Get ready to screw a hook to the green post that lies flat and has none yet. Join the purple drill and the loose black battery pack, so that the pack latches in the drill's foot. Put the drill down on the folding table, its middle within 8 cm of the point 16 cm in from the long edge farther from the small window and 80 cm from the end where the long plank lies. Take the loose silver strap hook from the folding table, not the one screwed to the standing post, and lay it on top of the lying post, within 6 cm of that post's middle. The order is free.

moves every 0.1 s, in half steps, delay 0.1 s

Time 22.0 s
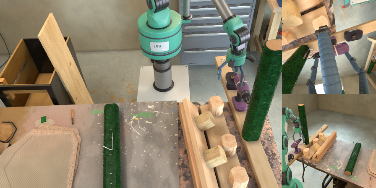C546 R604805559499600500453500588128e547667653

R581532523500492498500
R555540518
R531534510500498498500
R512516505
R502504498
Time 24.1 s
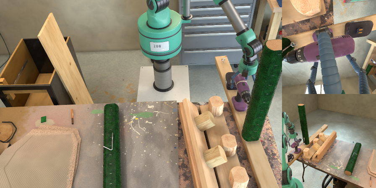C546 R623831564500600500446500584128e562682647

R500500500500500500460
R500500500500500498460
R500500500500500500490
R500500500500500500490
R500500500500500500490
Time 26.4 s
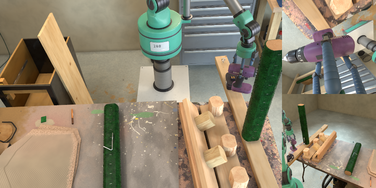C546 R620810579500600501403500478087e554665661

R492486530498434500500
R492486530498434498500
R492486528498434498500
R492486528500434498500
R494486528500434498500
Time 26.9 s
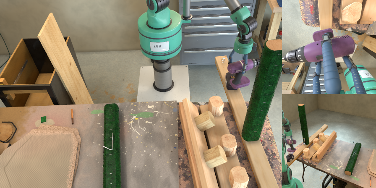C546 R618809586499600500435499424086e552662667

R492488530500434498500
R490490529500436498500
R492490530500436496500
R492498528502434498500
R492498528502434498500
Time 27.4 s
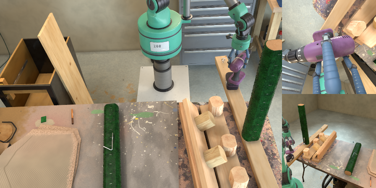C546 R616808594499600499491499400086e550658672

R494502528502438498500
R494502526502442498500
R497498520502456498500
R497496514502472498500
hold
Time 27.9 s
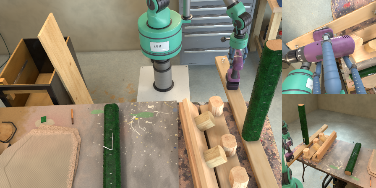C546 R615811600499600499541500409086e549657675

R498490502504498498500
hold
R498492500504500498500
R500492502
hold
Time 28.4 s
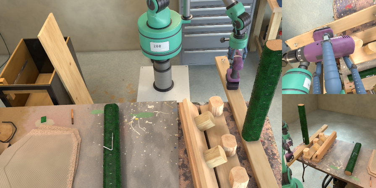C546 R614811600499600500544500410086e549657675

R500490502502500498500
hold
R498492502504500496500
R498496502
R498500502504498496500
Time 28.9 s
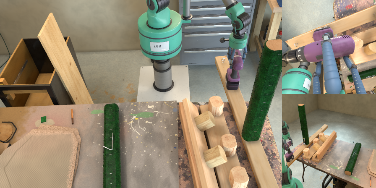C546 R614811601501600501544500410086e549657675

R500502502
R500502502
R500502502
R500502502
R500500500
